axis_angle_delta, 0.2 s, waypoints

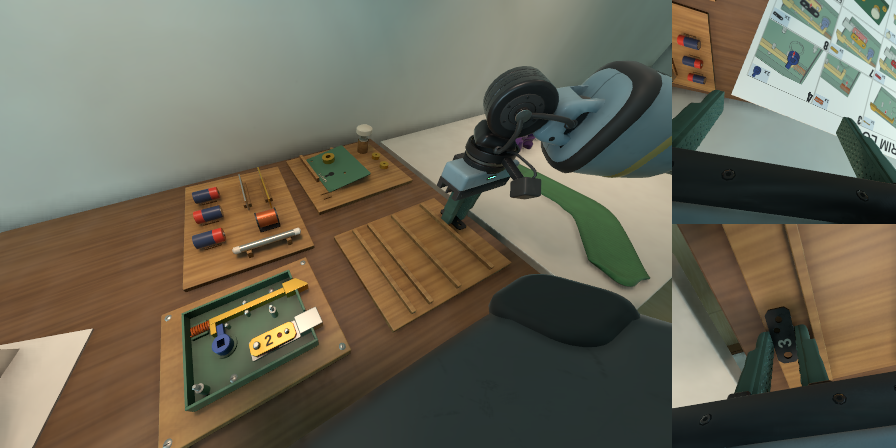R 401 -390 22, 0 0 -100, 9 100 0, 22. L 397 300 317, 41 0 -91, 0 100 0, 110. Base. Head -27 48. Camera 228 -36 339, 60 -31 -74, -45 -89 0

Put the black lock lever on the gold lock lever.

right position: 0.0 0.0 -0.1; rotation: 0.17 0.06 -0.98 0.2; gripper: 0.0
left position: 0.0 0.0 0.0
head: 0.1 -0.1
